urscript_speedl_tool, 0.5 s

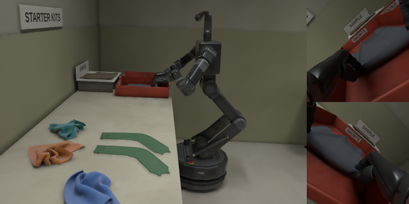R 35 561 2393, -37 93 -3, -92 -37 -7, 2, tips 15 32 124, 21 49 125, 2 48 126, -13 47 122, -28 49 109. L 28 562 2183, -37 93 5, 92 37 -13, 4, tips 16 -33 125, 22 -52 126, 4 -52 127, -13 -47 122, -27 -49 109. Base. Camera 602, 1 29 96, 100 -4 0

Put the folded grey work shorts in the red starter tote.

speedl(in_tool([0.002, -0.008, -0.004, 0.00, 0.00, 0.00]), a=5) # right
rq_move(164) # right
set_thumb([-0.009, -0.099, 0.033]) # right
set_index([0.004, 0.082, 0.022]) # right
set_middle([-0.003, 0.076, 0.013]) # right
set_ring([-0.002, 0.056, 0.001]) # right
set_little([0.000, 0.053, 0.002]) # right
speedl(in_tool([0.000, 0.008, -0.002, 0.00, 0.00, 0.00]), a=5) # left
rq_move(159) # left
set_thumb([-0.010, 0.099, 0.032]) # left
set_index([0.005, -0.091, 0.021]) # left
set_middle([-0.002, -0.072, 0.012]) # left
set_ring([-0.001, -0.049, 0.001]) # left
set_little([-0.002, -0.049, 0.001]) # left
set_base([0.000, 0.000, 0.000])
